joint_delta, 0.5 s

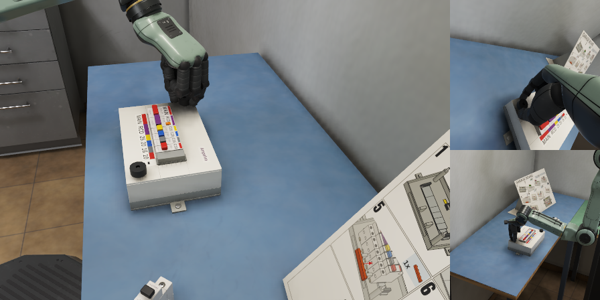R joints 43 -3 105 -30 -80 54, 349 -370 81, 0 0 -100, -12 -99 0, 8, tips 14 36 149, 26 73 150, 8 53 85, -14 50 75. Torso joints 820. Base. Camera -196 -732 451, 71 35 -61, 46 -89 3

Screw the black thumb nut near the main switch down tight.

R500500500500499500507t507495500i495505500m500500500r500500499 B500500500
